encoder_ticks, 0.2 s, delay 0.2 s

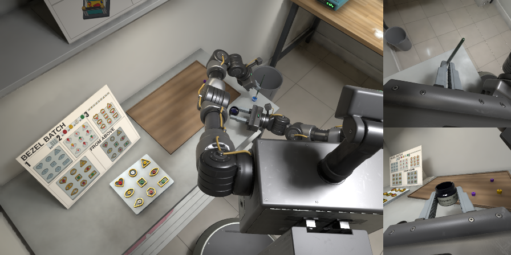R joints 47 10 -98 64 20 23 -124, 540 139 88, 26 97 0, 97 -26 0, 42. L joints 61 1 -19 27 -73 -32 2, 679 30 110, 11 -63 -77, -99 -17 -1, 5. Torso joints 861. Base. Camera -264 350 1267, 52 -2 -86, 4 -100 4
2582,2156,933,2774,2275,2313,641,42,2739,2060,1826,2358,1215,1681,2073,5,861,0,0,2048

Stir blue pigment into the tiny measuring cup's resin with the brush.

2582,2156,933,2773,2275,2313,641,33,2744,2064,1833,2388,1187,1669,2110,0,861,0,0,2048
